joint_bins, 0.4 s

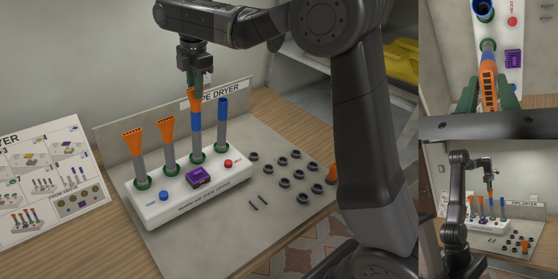R joints -12 37 55 0 87 -78, 641 59 347, 0 0 -100, -100 0 0, 26. Torso joints 506. Base. Camera 44 415 743, 64 -43 -63, -56 -83 0

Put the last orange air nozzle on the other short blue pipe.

128 127 124 128 133 128 84 128 128 128 128
